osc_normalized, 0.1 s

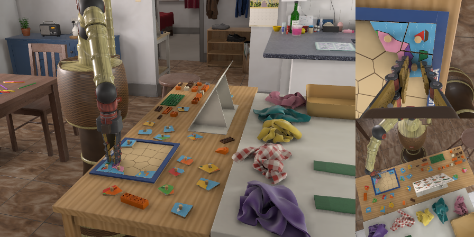R 611 -402 33, 0 0 -100, -90 -45 0, 25. Base. Camera 1633 -1225 725, -59 72 -38, 78 62 -3

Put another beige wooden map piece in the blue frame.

[0.000, 0.001, 0.022, 0.000, 0.000, 0.000, 0.62, 0.000, 0.000, 0.000]
